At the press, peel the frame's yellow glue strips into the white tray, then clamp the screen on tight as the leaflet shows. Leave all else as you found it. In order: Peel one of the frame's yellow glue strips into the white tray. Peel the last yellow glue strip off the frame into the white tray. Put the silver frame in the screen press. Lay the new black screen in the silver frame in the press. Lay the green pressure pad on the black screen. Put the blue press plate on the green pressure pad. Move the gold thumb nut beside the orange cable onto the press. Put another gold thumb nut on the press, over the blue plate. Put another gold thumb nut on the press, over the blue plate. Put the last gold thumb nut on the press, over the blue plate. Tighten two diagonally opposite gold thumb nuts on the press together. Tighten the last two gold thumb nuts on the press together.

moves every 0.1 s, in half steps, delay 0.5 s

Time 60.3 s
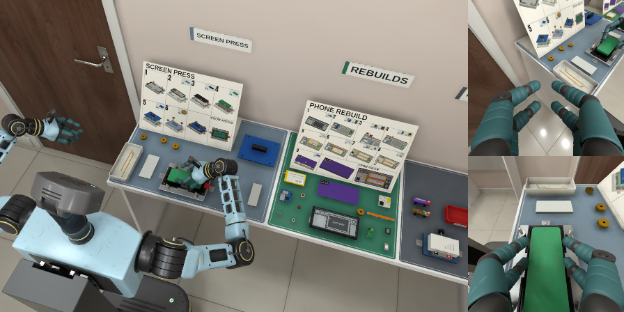C557 R454837449426564521528500596049t519467631i519532631m481535631r481465631e504816363 L351808481567564537548500412015t519516631i519484631m481484631r481516631e280799397

Rt500487501i500513501m500497500r500502500
Rm500499500r500499500
Rt500489500i500512500m500502500r500497500
Rm500504500r500496500
Rm500505500r500495500
Rm500508500r500493500
Rm500508500r500493500
hold
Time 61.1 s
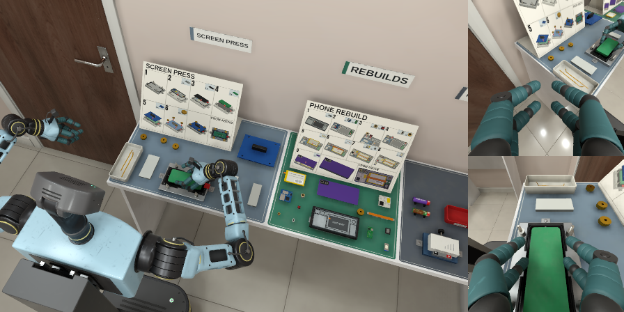C557 R454839449426564521528500596066t519458632i519540632m481535631r481464631e504817362 L351808481567564537548500412015t519516631i519484631m481484631r481516631e280799397

hold
hold
R500486498
R502464500
R508444508498500491500
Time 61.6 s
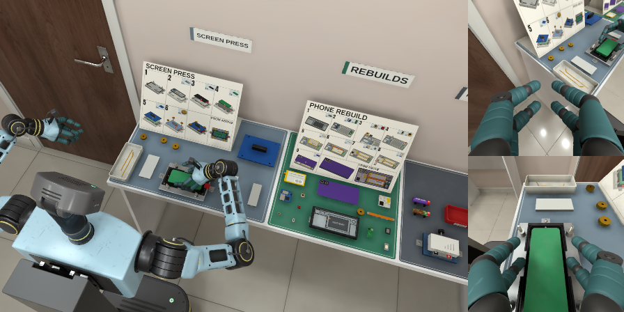C557 R454839449426564522528500596076t519454631i519546631m481542631r481457631e504817362 L351808481567564537548500412015t519516631i519484631m481484631r481516631e280799397

R519430523495500480500
R531430539490500467500
R544438556487502455500
R553446569483502444500
R559450577481504435500
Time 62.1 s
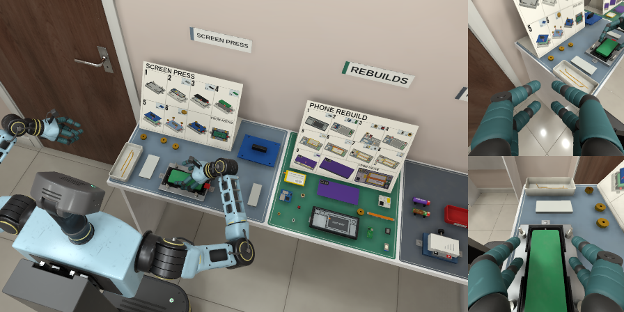C557 R454836449426564521528500596076t519454631i519546631m481545631r481455631e504816363 L351808481567564537548500412015t519516631i519484631m481484631r481516631e280799397

R559452577481504435500
R553458569482504440500
R544464554486504449500e456412576
R535472542489504460500
R526480527495502472500
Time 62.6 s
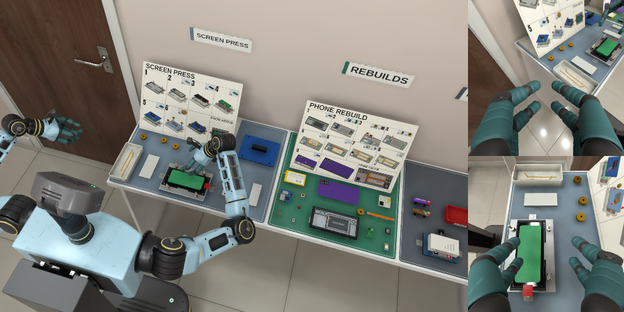C557 R462823460447584515528500596076t519454631i519546631m481545631r481454631e504805378 L351808481567564537548500412015t519516631i519484631m481484631r481516631e280799397

hold
R507496504500500494500
hold
hold
hold
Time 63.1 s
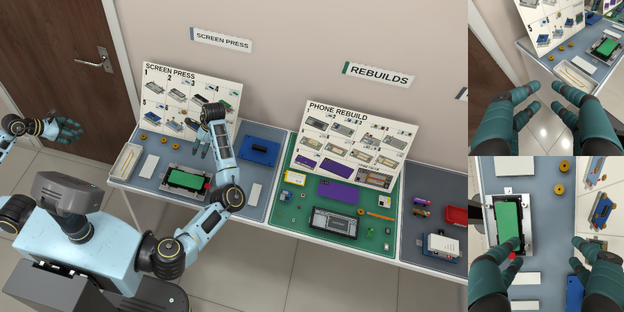C557 R473816473482598505530501595076t519454631i519546631m481546631r481454631e496787397 L351809481567564537548500412015t519516631i519484631m481484631r481516631e280799396

hold
hold
hold
R501502496
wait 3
R500498498 B500499500
B503493500
B508482500
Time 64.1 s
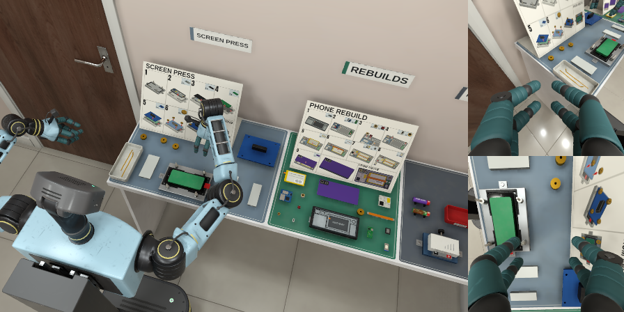C557 R474815474486599504531500595076t519454631i519546631m481546631r481454631e494783399 L351808481567564537548500412015t519516631i519484631m481484631r481516631e280799396

B513469500
B518457500
B522448500
B524444499
B524443499
B524445500
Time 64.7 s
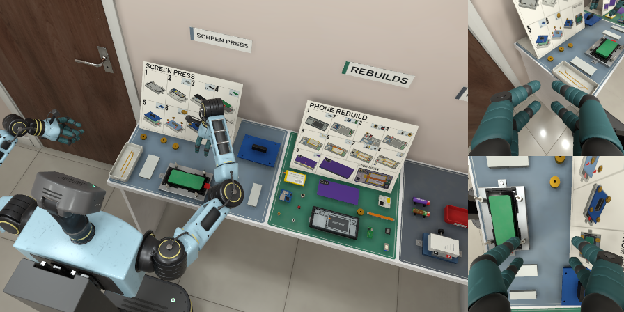C557 R476815474487599504530500595076t519454631i519546631m481546631r481454631e497784400 L353809481568564537548499412015t519516631i519484631m481484631r481516631e284799397

B522449500
B518458500
B513469500
B507482500
hold
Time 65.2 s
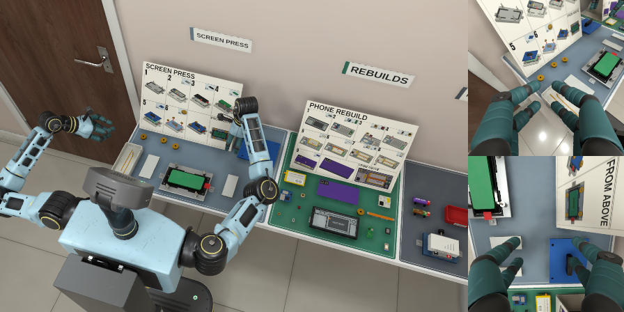C557 R507816478486599504531500595076t519454631i519546631m481546631r481454631e526784403 L384808485567564536548500412015t519516631i519484631m481484631r481516631e312799401

hold
hold
hold
hold
hold
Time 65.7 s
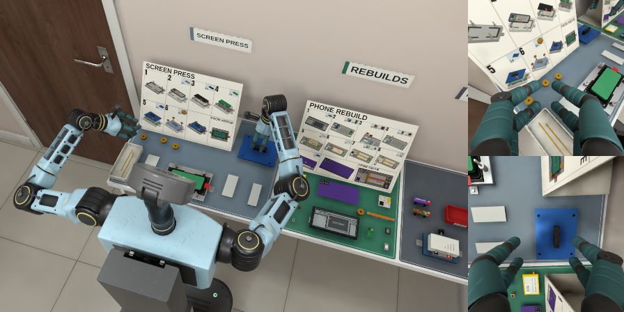C557 R529816480486599504531500595076t519454631i519546631m481546631r481454631e547784405 L406808487567565536548500412015t519516631i519484631m481484631r481516631e334799403

hold
hold
hold
hold
hold
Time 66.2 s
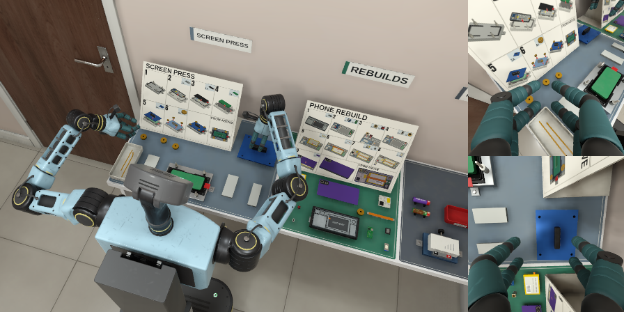C557 R528816480486599504531500595076t519454631i519546631m481546631r481454631e547784405 L405809487567564536548500412015t519516631i519484631m481484631r481516631e334799403

R509520513t500510500i500490500m500491500r500509500
R514542528t500512500i500488500m500489500r500512500
R517568537t500512500i500488500m500489500r500512500
R518578535t500512500i500488500m500489500r500512500
R513574524t500511500i500488500m500488500r500512500
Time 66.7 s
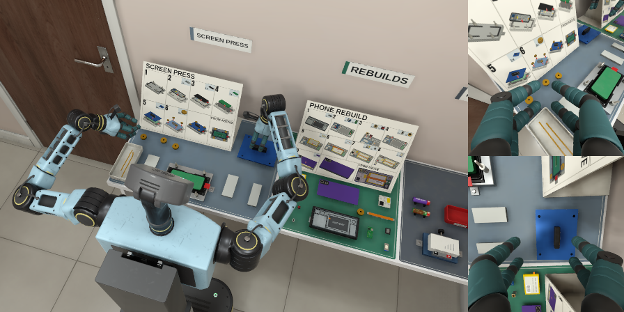C557 R528816480486599504531500595076t519454631i519546631m481546631r481454631e547784405 L405809487567564536548500412015t519516631i519484631m481484631r481516631e334799403

R509560513t500502500i500497500m500497500r500503500
R505538503t500505499i500491498m500491498r500509498
Rt500501499i500498499m500497499r500502499
Rt500506499i500493499m500492499r500507499
Rt500502501i500499501m500498501r500501501
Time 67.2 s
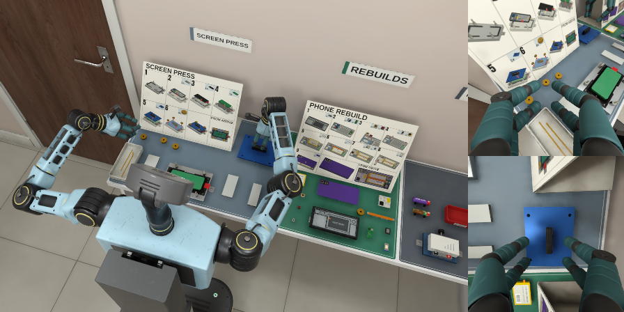C557 R530827486486599504531501595047t519470631i519532631m481533632r481468631e543784408 L405809487567564537548500412015t519516631i519484631m481484631r481516631e334799403

Rt500502500i500496500m500496500r500504500
Rt500499501i500501501m500500501r500499501
Rm500501500
hold
R501498496r500499500
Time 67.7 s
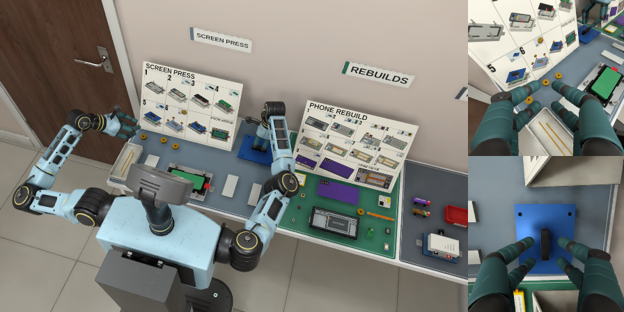C557 R531833488486599504531500595032t519476630i519524630m481524631r481476630e541786409 L405808487567564536548500412015t519516631i519484631m481484631r481516631e334799403

hold
hold
R500518494
R500536494500500498500
R500550494
R499546496
R499532496
R499516496
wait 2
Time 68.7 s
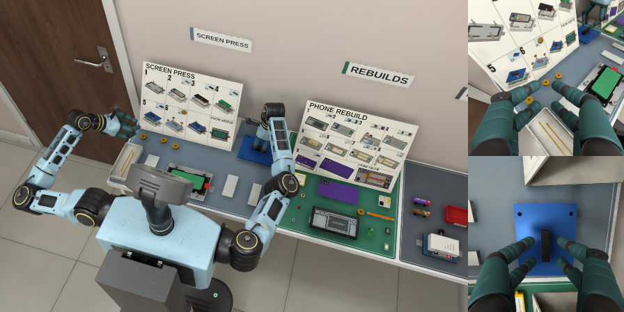C557 R531835487487599504531500595032t519476631i519524631m481524631r481476631e541787408 L405808487567564536548500412015t519516631i519484631m481484631r481516631e334799403

hold
Rt500506500i500495500m500495500r500505500
hold
Rt500506500i500495500m500495500r500505500
Rt500506500i500495500m500495500r500505500
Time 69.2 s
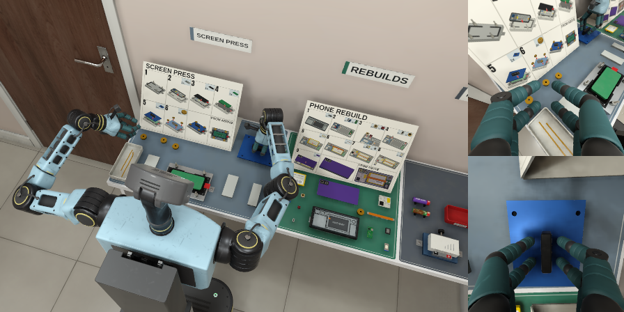C557 R531842487487599504531500595033t519476631i519524631m481524631r481476631e541790408 L405808487567564536548500412015t519516631i519484631m481484631r481516631e334799403

Rt500506500i500495500m500495500r500505500
Rt500506500i500495500m500495500r500505500
Rt500506500i500495500m500495500r500505500
Rt500501500i500499500m500499500r500505500
Rr500505500
Rt500514494i500481492m500481492r500517492
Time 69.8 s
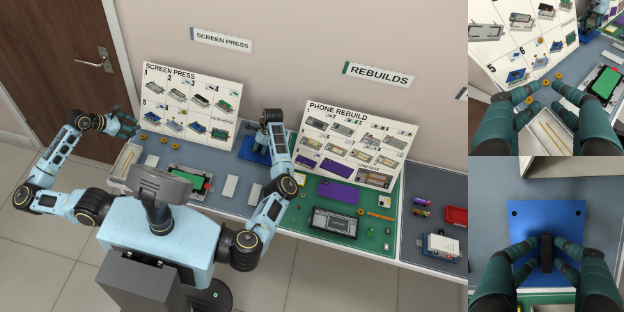C557 R531842487487599504531500595020t519482631i519519631m481519631r481481631e541790408 L405808487567564536548500412015t519516631i519484631m481484631r481516631e334799403

Rt500525486i500464478m500465479r500533479
Rt500532479i500454465m500455465r500542466
hold
Ri500456465
R501492496
R501470496
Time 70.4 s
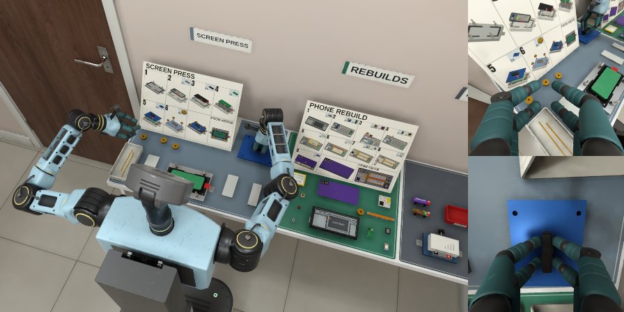C557 R531842487487599504531500595012t519488632i519516632m481515631r481487632e541790408 L405808487567564536548500412015t519516631i519484631m481484631r481516631e334799403

R501442496
R499414489
R495400480
R488410456
R480428431e549510463
R471456404e564524444
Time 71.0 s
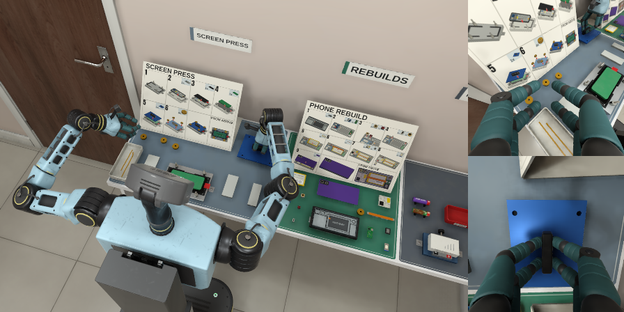C557 R531841487487599504531500595009t519489630i519514631m481514631r481489631e541790408 L405809487567564536548500412015t519516631i519484631m481484631r481516631e334799403

R460478389e566524436
R438492387e558512440
R414498398e539502458
R390500421498498501500
R375500441
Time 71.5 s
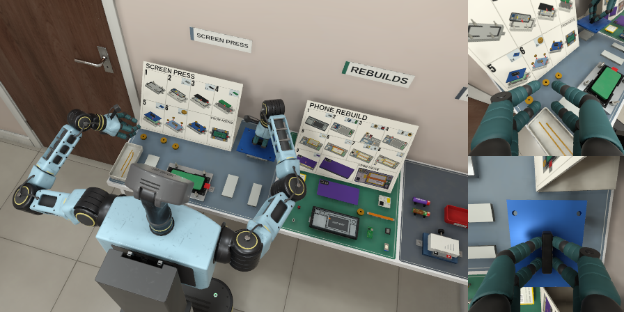C557 R529824482487599505531499595009t519490630i519514631m481514631r481489631e547786405 L405809487567564536548500412015t519516631i519484631m481484631r481516631e334799403

R362500459
R357498468e451500547
R356498472500498502500e446488552
R358496472t500529481
R359496471
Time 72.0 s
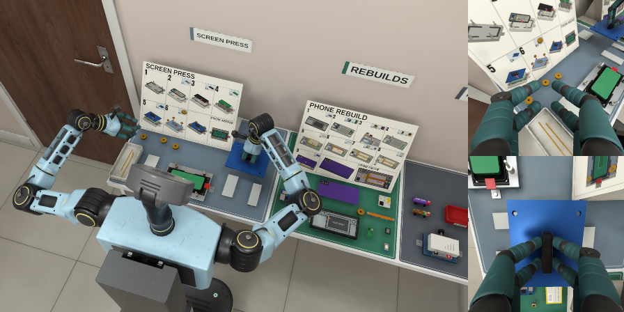C557 R515821461488599505531498595009t519490630i519514631m481514631r481489631e558789394 L405808487567564536548500412015t519516631i519484631m481484631r481516631e334799403

R363496472500498502500
R372498474
R388504478
R412520482
R434536485
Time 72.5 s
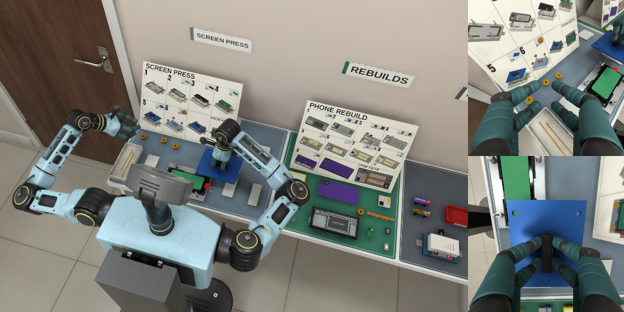C557 R486822454488599504530499596009t519490630i519514631m481514631r481489630e548789403 L405809487567564536548500412015t519516631i519484631m481484631r481516631e334799403

R461546490
R481544493
R495530495
R501514496
hold
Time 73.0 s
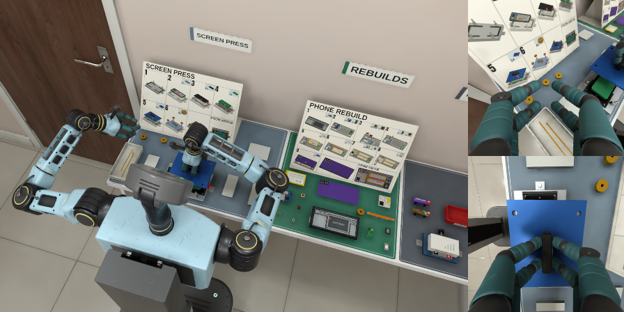C557 R460823450488599504529500596009t519490630i519514631m481514631r481489630e532788412 L405809487567564536548500412015t519516631i519484631m481484631r481516631e334799403

hold
hold
R501498496502498499500
R501496494502496499500
hold
